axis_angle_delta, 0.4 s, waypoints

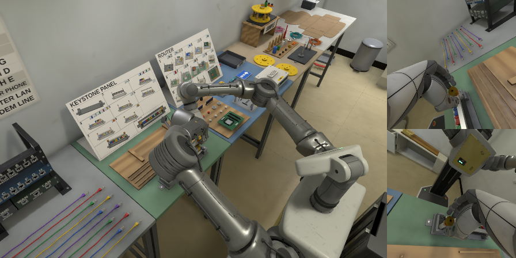R 608 -133 96, 0 1 -100, -94 33 1, 29, tips 15 28 134, 26 73 136, 7 73 135, -11 44 71. L 609 104 95, 0 0 -100, 14 -99 0, 30, tips 15 -28 134, 26 -73 135, 7 -73 135, -11 -43 72. Base. Camera 122 562 995, 43 -57 -71, -77 -64 5

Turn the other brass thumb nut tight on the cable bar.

right position: 0.1 0.0 0.0; rotation: -0.98 -0.04 -0.18 0.6; gripper: 2.0; thumb: 0.1 0.5 0.0; index: -0.1 -0.6 0.0; middle: 0.0 -0.5 0.0; ring: 0.0 0.0 -0.2
left position: -0.2 0.2 0.0; rotation: 0.10 0.06 -0.99 1.4; gripper: 2.3; thumb: 0.0 -0.3 0.0; index: 0.0 0.4 0.0; middle: 0.0 0.4 0.0; ring: 0.0 0.0 0.0
base: 0.0 0.0 0.0
